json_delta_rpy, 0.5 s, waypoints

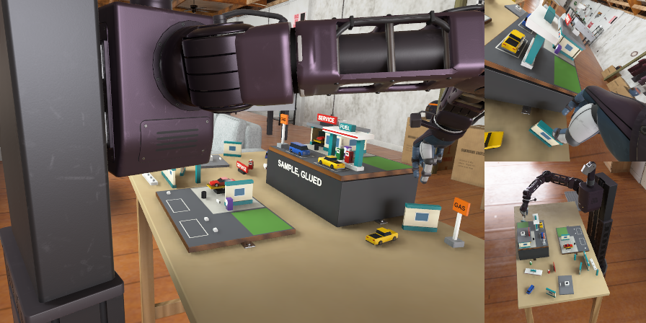R 581 -201 982, -1 0 -100, 70 71 0, 16, tips 12 20 104, 12 59 105, 5 37 62, -8 34 55, -18 33 50. Base. Camera -191 -519 1187, 62 75 -25, 78 -63 3

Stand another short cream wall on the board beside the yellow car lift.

{"arm": {"position": {"x": 14.2, "y": -7.0, "z": -17.4}, "rotation": {"roll": -0.3, "pitch": -0.4, "yaw": -0.3}, "thumb": {"thumb_x": 0.0, "thumb_y": 0.1, "thumb_z": 0.0}, "index": {"index_x": -0.3, "index_y": 0.1, "index_z": -0.2}, "middle": {"middle_x": -0.1, "middle_y": 0.1, "middle_z": 0.3}, "ring": {"ring_x": 0.0, "ring_y": 0.1, "ring_z": 0.0}, "little": {"little_x": 0.2, "little_y": -0.1, "little_z": 0.0}}}
